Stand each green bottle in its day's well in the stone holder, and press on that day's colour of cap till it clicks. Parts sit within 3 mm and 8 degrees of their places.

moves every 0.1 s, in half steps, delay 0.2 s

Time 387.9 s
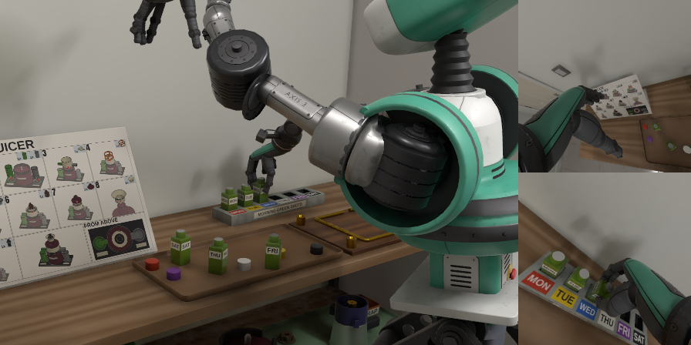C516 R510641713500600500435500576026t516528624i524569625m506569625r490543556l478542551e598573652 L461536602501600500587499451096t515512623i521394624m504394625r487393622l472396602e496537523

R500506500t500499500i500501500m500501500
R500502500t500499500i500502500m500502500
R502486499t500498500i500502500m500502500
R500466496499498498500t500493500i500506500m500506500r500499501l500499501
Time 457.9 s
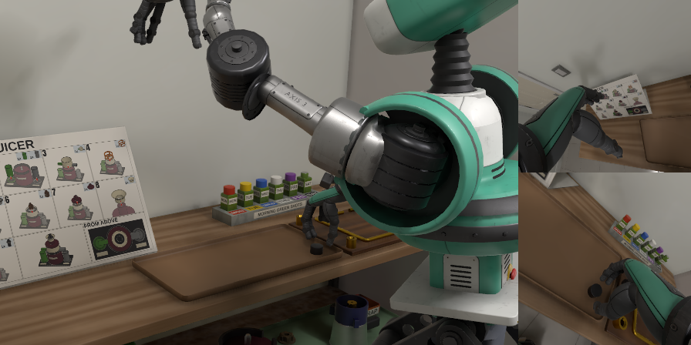C516 R544646640500600501435500576042t515518624i524575625m506575625r490541566l479539559e635567648 L461536602501600500587499451096t515512623i521394624m504394625r487393622l472396602e496537523

R495510503t500502500i500499500
R490522503t501508499i500496500m500497500r500500499l500500499
R494530501t500505500i500495500m500496501r500500501l500499500
R497530499t500508500i500490500m500491500
R499520498t500510500i500488500m500488500l500500501
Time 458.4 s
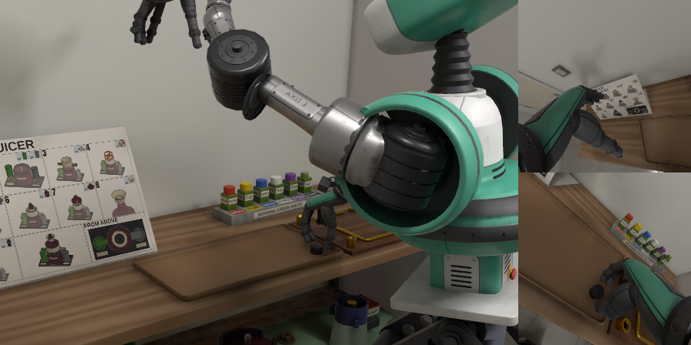C516 R542649641500600501435500576036t515522624i524573625m506574625r490541565l479539559e634567649 L461536602501600500587499451096t515512623i521394624m504394625r487393622l472396602e496537523

Rt500503499i500498499m500498499
Rt501509497i499497498m500498498r500500498l501501498
R500498500t502517495i498493497m500496497r500500497
R499482503t502517495i498490497m500493497r500500497l501500497
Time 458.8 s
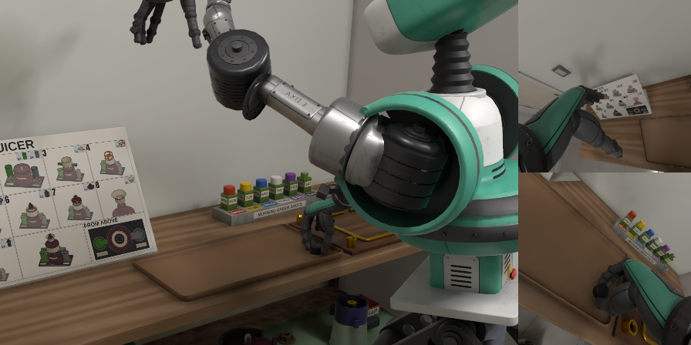C516 R542652641500600501435500576025t515527624i524567625m506566625r490541566l478539560e632569649 L461536602501600500587499451096t515512623i521394624m504394625r487393622l472396602e496537523

R500462509i499489497r500500497l501500497
R499444537i499488497m499493498r500500497
R499434568t502510497i499491498m499496499r500500497l500500498
R498438596r500500497l500500498
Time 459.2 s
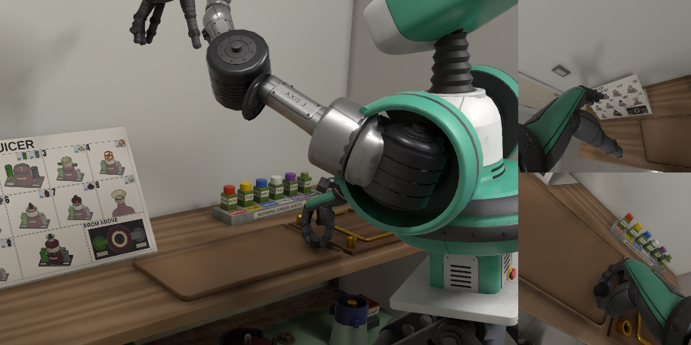C516 R542648642500600500435500576022t515529623i524567625m507565624r490540562l479539556e633568649 L461536602501600500587499451096t515512623i521394624m504394625r487393622l472396602e496537523

R497450607i499492498l500500498
R497464615r500501497l500501498
R498470618t502513497i499491498m500496499l500501498
R499476620t502515496m500495498r500501498
